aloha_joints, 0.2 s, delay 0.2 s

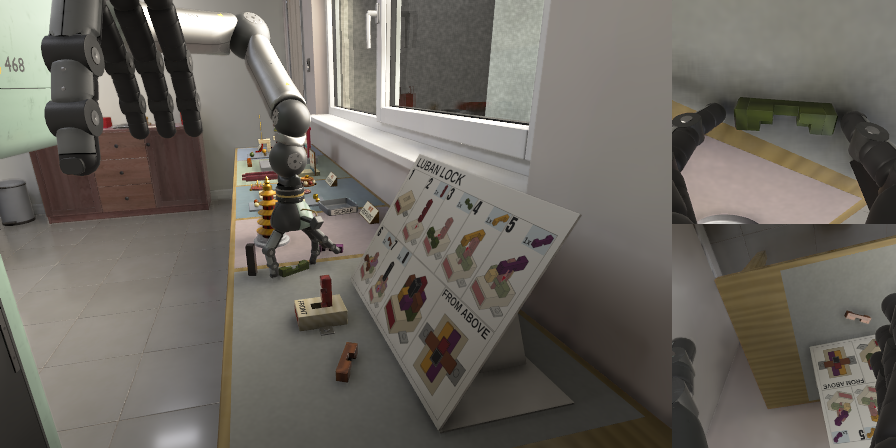R joints 157 61 -129 138 -84 35 68, 352 -300 369, 1 1 -100, 0 100 1, 126, tips 0 -75 145, 23 74 147, 0 74 147, -23 74 147. L joints 94 40 -130 110 -53 -9 -170, 436 231 20, -1 0 -100, -83 -56 1, 83, tips 0 51 145, 23 -103 129, 0 -50 147, -23 -103 129. Torso joints 719. Base. Camera 471 -603 396, 7 94 -33, 100 -8 -3
[1.633, 0.694, -2.270, 1.921, -0.932, -0.161, -2.966, 0.66, 0.000, 0.051, 0.145, 0.023, -0.103, 0.129, 0.000, -0.050, 0.147, -0.023, -0.103, 0.129, 2.744, 1.070, -2.256, 2.410, -1.465, 0.613, 1.189, 1.00, 0.000, -0.075, 0.145, 0.023, 0.074, 0.147, 0.000, 0.074, 0.147, -0.023, 0.074, 0.147, 0.719, 0.000, 0.000, 0.000]

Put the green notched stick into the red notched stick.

[1.624, 0.692, -2.272, 1.914, -0.924, -0.166, -2.970, 0.66, 0.000, 0.049, 0.145, 0.023, -0.103, 0.129, 0.000, -0.048, 0.147, -0.023, -0.103, 0.129, 2.743, 1.069, -2.257, 2.409, -1.464, 0.612, 1.189, 1.00, 0.000, -0.075, 0.145, 0.023, 0.074, 0.147, 0.000, 0.074, 0.147, -0.023, 0.074, 0.147, 0.719, 0.000, 0.000, 0.000]
